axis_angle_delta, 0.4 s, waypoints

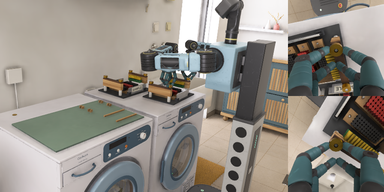R 404 -248 967, -1 0 -100, 78 63 -1, 23, tips 19 -19 131, 19 20 131, -19 7 127, -19 -7 127. L 397 21 967, 0 0 -100, 19 98 0, 22, tips 18 19 131, 19 -19 131, -19 -7 127, -19 7 127. Base. Camera -478 1460 1420, 56 -77 -30, -80 -60 6

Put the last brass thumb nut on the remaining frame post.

right position: 0.1 0.0 -0.1; rotation: -0.20 0.00 0.98 0.2; gripper: 3.7; thumb: 0.0 -0.7 0.0; index: 0.0 0.7 0.0; middle: 0.0 1.3 0.3; ring: 0.0 -1.4 0.3
left position: 0.0 0.0 -0.2; rotation: -0.05 -0.09 0.99 0.5; gripper: 3.5; thumb: 0.0 0.7 0.0; index: 0.0 -0.7 0.0; middle: 0.0 -1.3 0.3; ring: 0.0 1.4 0.3
base: 0.0 0.0 0.0
